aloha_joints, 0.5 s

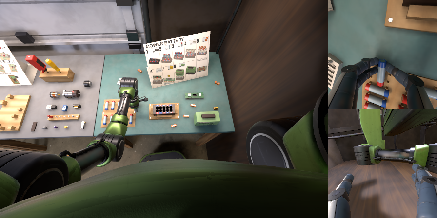R joints 0 -60 99 2 109 0, 0 -227 1275, -13 -2 99, -99 3 -13, 126, tips 0 -75 146, 12 74 147, -12 74 147. L joints -13 11 72 5 -109 11, 498 125 882, 23 0 -97, -97 3 -23, 12, tips 0 14 145, 12 -15 146, -12 -15 147. Torso joints 814. Base. Head -7 68. Camera 87 -7 1794, 37 -4 -93, -12 -99 0
[-0.220, 0.197, 1.251, 0.082, -1.902, 0.198, 0.10, 0.000, 0.014, 0.145, 0.012, -0.015, 0.146, -0.012, -0.015, 0.147, 0.000, -1.046, 1.721, 0.032, 1.901, 0.004, 1.00, 0.000, -0.075, 0.146, 0.012, 0.074, 0.147, -0.012, 0.074, 0.147, 0.814, 0.000, 0.000, 0.000, -0.120, 1.191]

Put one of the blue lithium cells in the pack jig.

[-0.155, 0.126, 1.418, 0.247, -1.932, 0.138, 0.00, 0.000, -0.002, 0.137, 0.012, -0.004, 0.142, -0.012, -0.002, 0.142, 0.001, -1.047, 1.720, 0.032, 1.901, 0.004, 1.00, 0.000, -0.075, 0.146, 0.012, 0.074, 0.147, -0.012, 0.074, 0.147, 0.814, 0.000, 0.000, 0.000, -0.121, 1.189]
